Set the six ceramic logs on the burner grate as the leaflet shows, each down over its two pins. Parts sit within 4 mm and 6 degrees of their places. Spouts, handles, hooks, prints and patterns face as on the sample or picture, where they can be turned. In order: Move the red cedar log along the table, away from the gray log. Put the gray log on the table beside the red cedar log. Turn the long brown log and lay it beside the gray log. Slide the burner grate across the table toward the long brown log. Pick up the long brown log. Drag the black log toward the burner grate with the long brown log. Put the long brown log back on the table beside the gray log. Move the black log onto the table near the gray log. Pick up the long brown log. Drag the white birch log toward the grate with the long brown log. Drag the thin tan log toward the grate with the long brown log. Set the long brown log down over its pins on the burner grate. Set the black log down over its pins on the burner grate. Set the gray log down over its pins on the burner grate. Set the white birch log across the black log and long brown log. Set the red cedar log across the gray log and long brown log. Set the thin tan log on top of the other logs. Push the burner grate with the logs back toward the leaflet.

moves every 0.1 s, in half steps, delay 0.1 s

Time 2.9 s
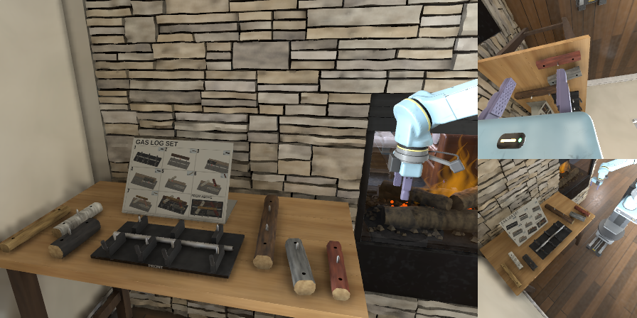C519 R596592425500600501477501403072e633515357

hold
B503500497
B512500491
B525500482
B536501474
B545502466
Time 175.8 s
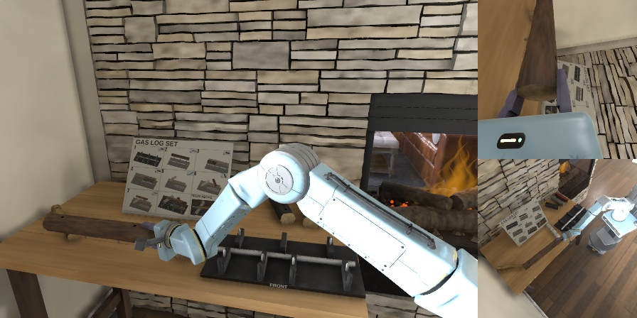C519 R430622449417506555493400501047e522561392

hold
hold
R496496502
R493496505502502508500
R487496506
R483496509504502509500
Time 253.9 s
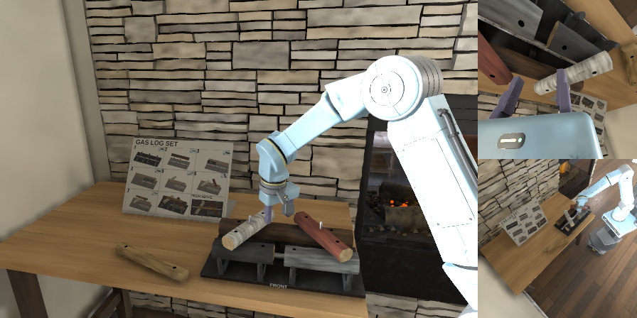C519 R514616440493599510415500447057e563522383

R394512492509484508500
R393512489509484508500
R390512490509482508500
R394512492509482508500
R395512490509484508500
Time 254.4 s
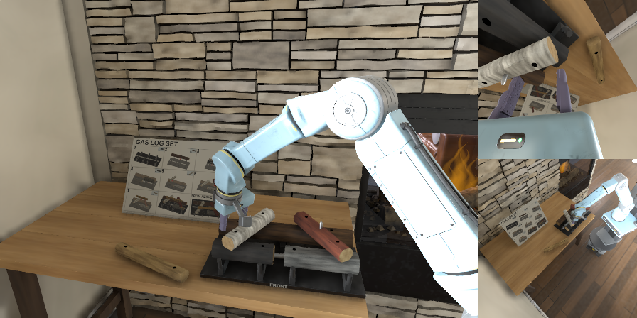C519 R484619438485597517426500433057e548530385

R393512489508484509500
R394512492508484509500
R394514492507484508500
R393520489507482508500
R404536491507482511500
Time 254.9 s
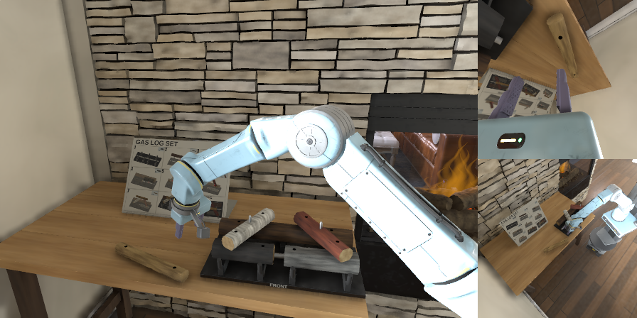C519 R454623435475595521437500422057e532544386

R421552494506486510500
R447564495505490507500
R469570498504492505500
R488556500
R497536501
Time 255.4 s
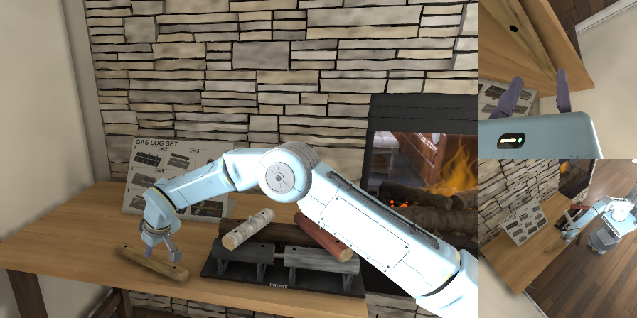C519 R435637433466591522448501415057e520560388

R500516500
hold
hold
hold
hold
R494506510
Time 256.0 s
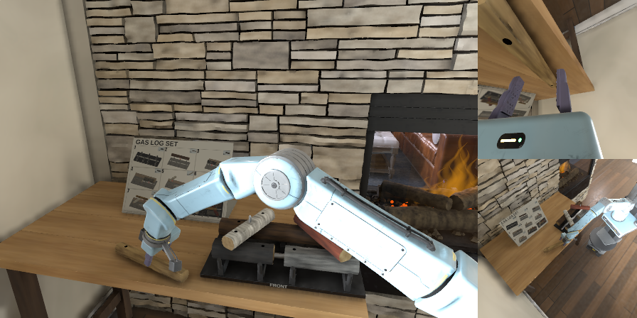C519 R435642433465591522448501415057e519563388

R484512523
R471524539499500502500
R462530550
R466538547
R475540536
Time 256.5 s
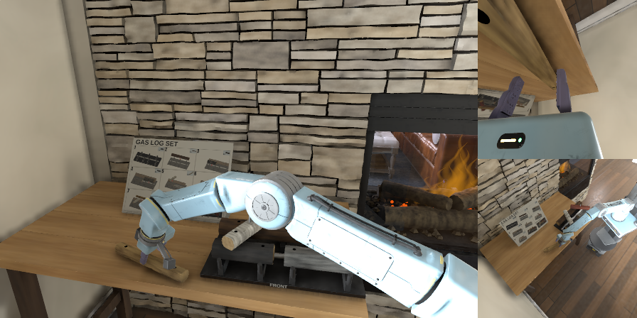C519 R428648442465591521448500415057e516576393

R483534525
R490530517502500501460
R497516510502500501460
R500506507500500500460
R502500504500500500460
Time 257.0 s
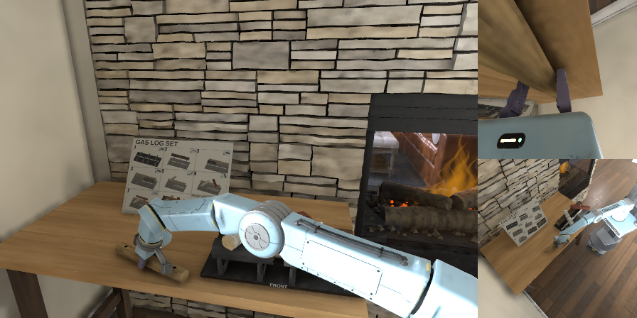C519 R425655447465591522448500415038e512594395

R502500501500500500490
R502500501500500500490
R500500500500500500490
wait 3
R500488500
R500472500
